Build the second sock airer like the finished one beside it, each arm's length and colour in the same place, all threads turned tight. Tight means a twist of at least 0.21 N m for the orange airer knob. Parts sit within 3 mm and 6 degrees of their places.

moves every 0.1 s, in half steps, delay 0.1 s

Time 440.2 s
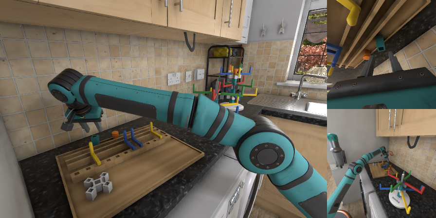C518 R424570395497587550400500493040

hold
hold
R502498500
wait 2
R504496500
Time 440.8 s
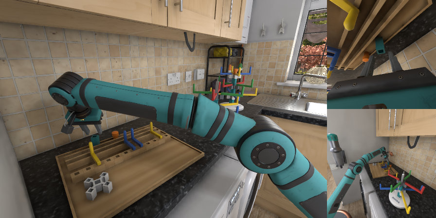C518 R424572395497587550400500493040

hold
R504496500
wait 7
R504496498
hold
hold
hold
R502504500
R502512502502502500500
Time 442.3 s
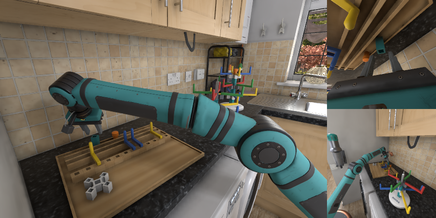C518 R424572395497587550400500493040

R502524502
R502534500
R504536498
R504530498
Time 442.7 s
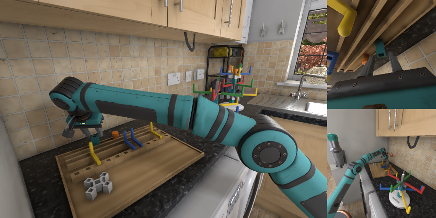C518 R424576396497586550400500494040

R504518498
hold
hold
R502498500500500500460
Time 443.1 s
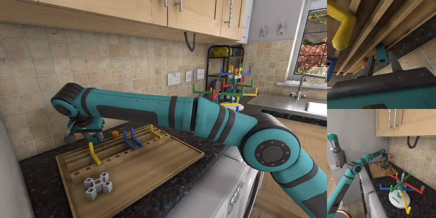C518 R424579396497586550400500494040

hold
hold
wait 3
R504484500
R504470500
